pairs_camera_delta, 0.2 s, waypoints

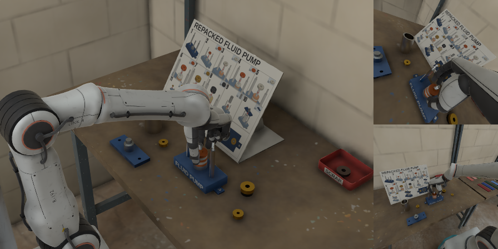R 39 73 1586, 1 78 62, 34 -59 73, 53, tips 21 29 177, 34 103 178, 9 104 178, -14 57 93, -30 55 84. Base. Camera 1104, 0 -80 -60

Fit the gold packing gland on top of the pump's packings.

position x=+0 y=-4 z=-3 grip=+1 thumb thumb_x=+0 thumb_y=+0 thumb_z=+0 index index_x=+0 index_y=+0 index_z=+0 middle middle_x=+0 middle_y=+0 middle_z=+0 ring ring_x=+0 ring_y=+0 ring_z=+0 little little_x=+0 little_y=+0 little_z=+0 | base forward=+0 left=+0 turn_left=+0.0
